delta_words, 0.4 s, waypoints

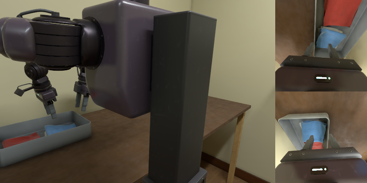R -283 304 861, -19 98 -10, 70 7 -71, 52. L -383 304 761, 10 98 19, -71 -7 70, 48. Base. Camera 1271, 0 25 97, 100 -2 0

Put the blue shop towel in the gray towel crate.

R right 56 up 31 near 20 tipaway 1 open 5 L right 18 up 31 near 59 tipleft 1 open 6 B500500500
